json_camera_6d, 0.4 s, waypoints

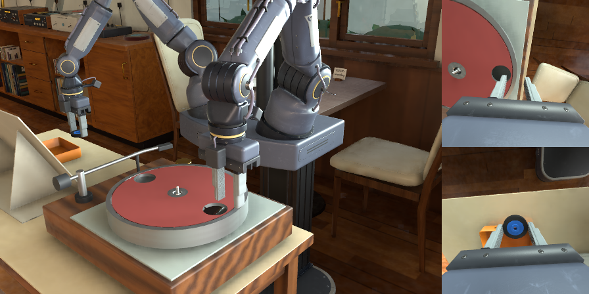R -472 -53 1550, 3 93 38, 74 23 -63, 53. L 16 95 891, 3 92 38, 74 24 -63, 38. Base. Camera 593, -3 -93 -37
{"right": {"position": [-0.472, -0.053, 1.550], "rotation": [0.670, -0.298, 0.680, 0.742, 0.232, -0.629], "gripper": 0.053}, "left": {"position": [0.016, 0.095, 0.891], "rotation": [0.673, -0.298, 0.677, 0.739, 0.237, -0.630], "gripper": 0.038}, "base": [0.000, 0.000, 0.000]}

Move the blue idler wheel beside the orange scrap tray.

{"right": {"position": [-0.489, -0.036, 1.609], "rotation": [0.671, -0.298, 0.679, 0.741, 0.236, -0.628], "gripper": 0.042}, "left": {"position": [0.016, 0.095, 0.891], "rotation": [0.673, -0.298, 0.677, 0.739, 0.237, -0.630], "gripper": 0.038}, "base": [0.000, 0.000, 0.000]}
